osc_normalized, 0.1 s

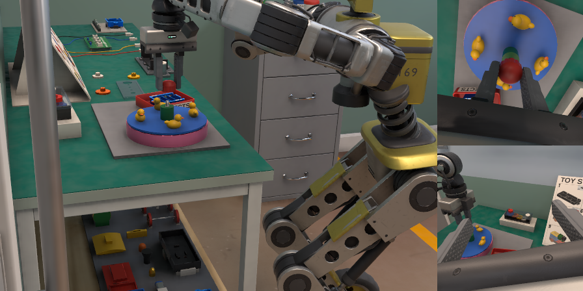R 420 -110 300, 77 64 -7, 63 -74 22, 110. L 485 167 123, 0 0 -100, 95 32 0, 30. Base. Camera 458 1466 514, -6 -92 -38, -100 5 3

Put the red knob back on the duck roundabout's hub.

[0.000, 0.000, 0.000, 0.000, 0.000, 0.000, -1.00, 0.002, -0.005, -0.029, -0.005, 0.000, 0.005, 0.63, 0.000, 0.000, 0.000]
